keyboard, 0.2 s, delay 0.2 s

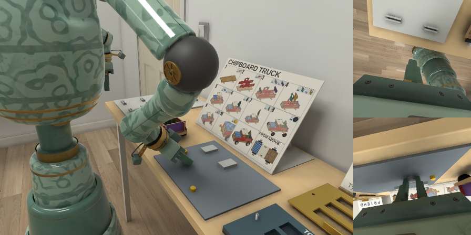R 30 427 680, 62 71 34, -49 2 87, 19. L -306 326 1101, -1 100 1, 45 1 -89, 0. Base. Camera 450, 0 39 92, 100 0 0

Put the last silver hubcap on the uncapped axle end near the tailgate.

R> d1 r12 s1 k1 j1 x19
